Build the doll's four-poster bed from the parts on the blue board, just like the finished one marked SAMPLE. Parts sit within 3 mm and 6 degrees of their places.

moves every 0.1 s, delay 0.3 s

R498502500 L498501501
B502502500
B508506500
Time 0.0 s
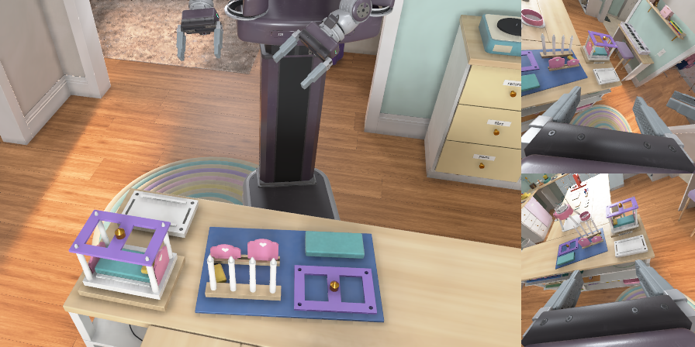C543 R462662540499558419402516513094e461560588 L521656512428552455434467568094e571564565

B516512500
B525518500
B532524500
B539529500
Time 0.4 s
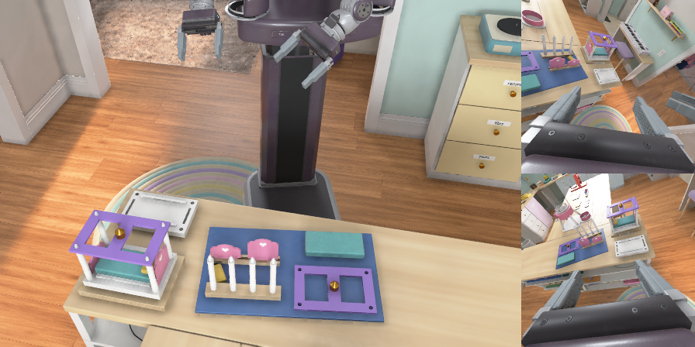C543 R464662539499558418402517513094e463560587 L522655511428552455434468568094e572564564

B545534499
B549537499
B552539500
B555541500
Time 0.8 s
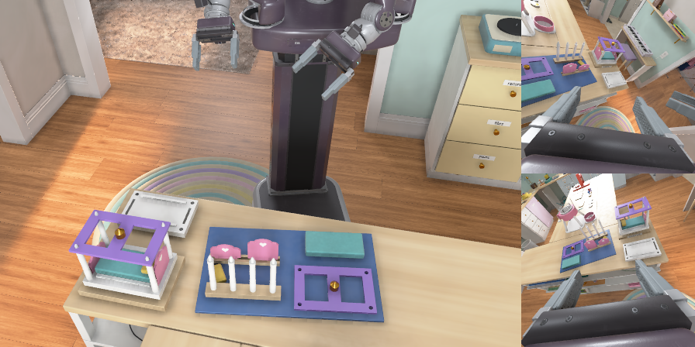C543 R476662525499558419402516513094e473560575 L535656496428552455434467568094e583564552

B556542499
B555542499
B554540500
B552538500
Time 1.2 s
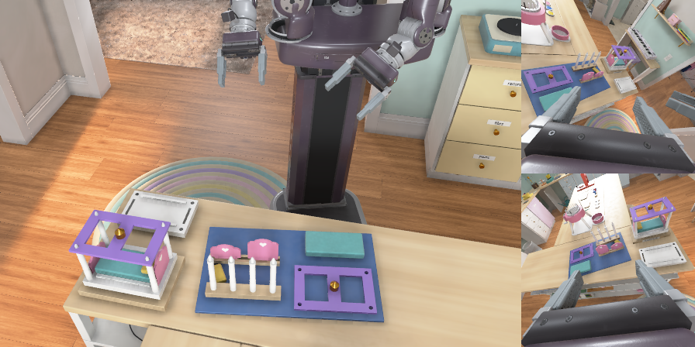C543 R495662504498558419402516514094e491560554 L553656475428552455434467568094e601564531

R503497509 B547535500
B542532500
B536527500
B529522499
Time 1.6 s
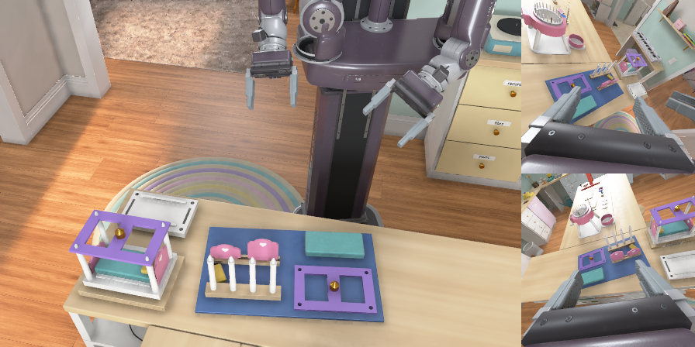C543 R513662481498558419402516514094e511560534 L572656453428552455434467568094e621563511

R495501503 B522517499
B514510500
B506504500
hold
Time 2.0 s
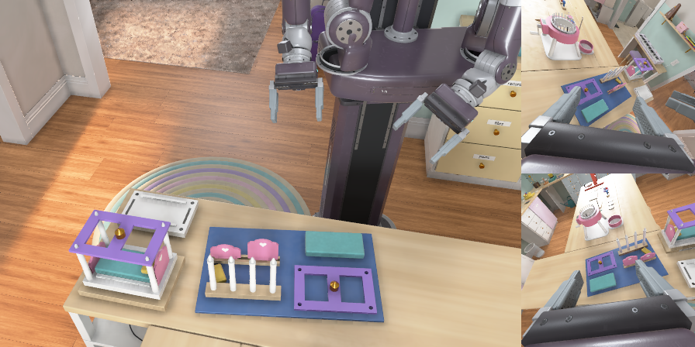C543 R526662468498558419402516514094e525560520 L584656440427552455434467568094e634563496

hold
hold
hold
hold
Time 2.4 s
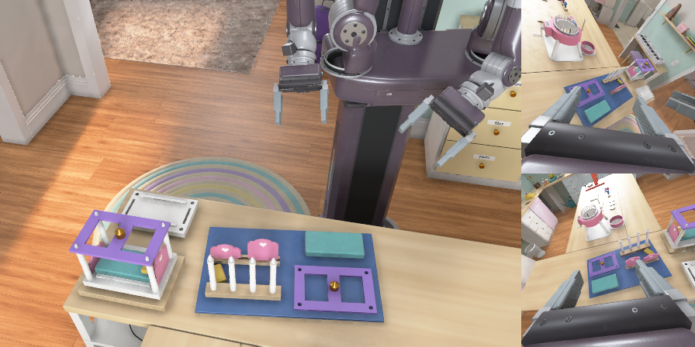C543 R527662467498558419402516514094e528560516 L586656438427552455434467568094e637563493

hold
hold
hold
hold
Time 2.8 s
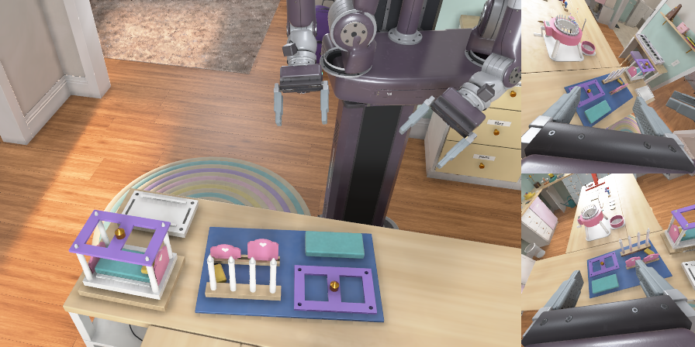C543 R527662466498558419402516514094e528560516 L586656438427552455434467568094e637563492

hold
R503501502500494502500 L499500501
R507501501501486504500 L499500501
R512502502502478507500 L500500500500499500500
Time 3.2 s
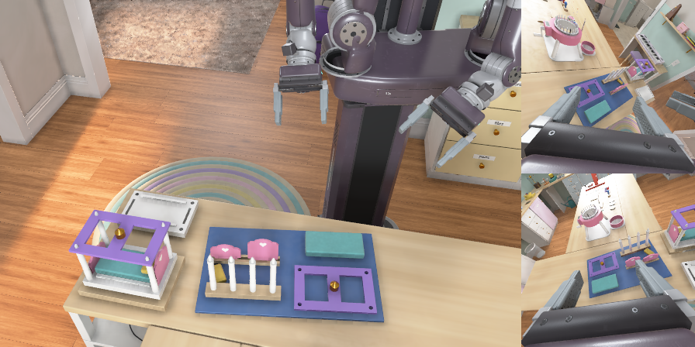C543 R527662467498558419402516514094e528560516 L586656438428552455434467568094e637563493

R516504503502472509500 L501501499
R517505506501469510500 L502501499500499500500
R516506509501467510500 L503500498500498500500
R514507512502467510500 L504500498
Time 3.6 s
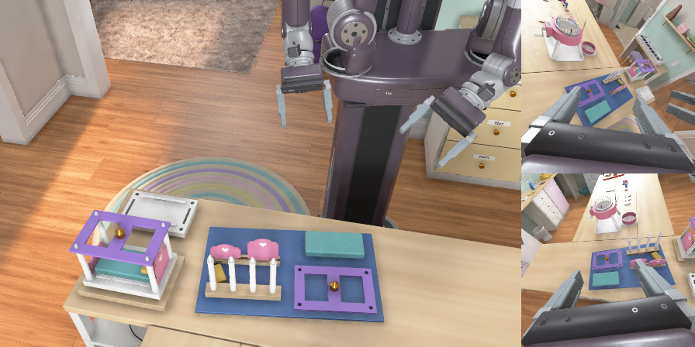C543 R532662467513560421401508490094e527559515 L586656437428552455434467567094e637563493

R511508514502467510500 L504500498500498499500
R508509516501467510500 L505500497500497500500
R504510518500467510500 L505500496499497500500
R500510519500467510500 L506500496499497500500
